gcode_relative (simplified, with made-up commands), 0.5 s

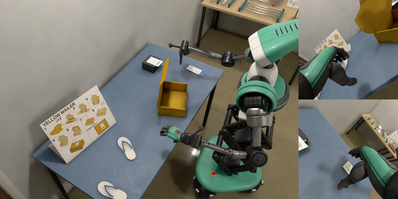R 565 -340 152, 0 0 -100, 16 -99 0, 96, tips 15 -12 123, 21 106 124, 4 106 125, -12 107 121, -28 101 104. L 409 376 153, 39 -13 -91, -87 28 -41, 70, tips 15 -4 124, 21 -89 125, 4 -90 125, -13 -90 122, -27 -90 109. Base. Camera 183 1250 1462, 25 -62 -74, -92 -38 0

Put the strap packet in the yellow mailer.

T2 G91 G1 X0.0 Y0.0 Z0.0 A0.0 B0.0 C0.0 S70.1
M100 (base) 25.9 72.5 -12.4
